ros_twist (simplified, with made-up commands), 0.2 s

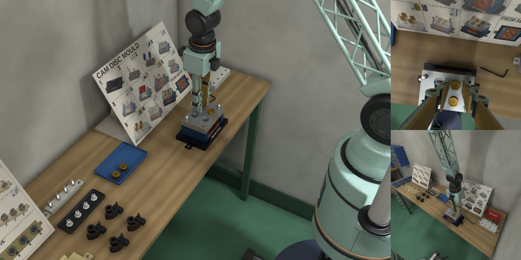R 646 -94 110, 0 0 -100, 0 -100 0, 33. Camera 54 994 1122, 36 -64 -68, -87 -50 1

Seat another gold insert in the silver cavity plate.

twist: {linear: {x: 0.010, y: 0.023, z: 0.085}, angular: {x: 0.00, y: 0.00, z: -0.17}}
gripper: {position: 0.038}
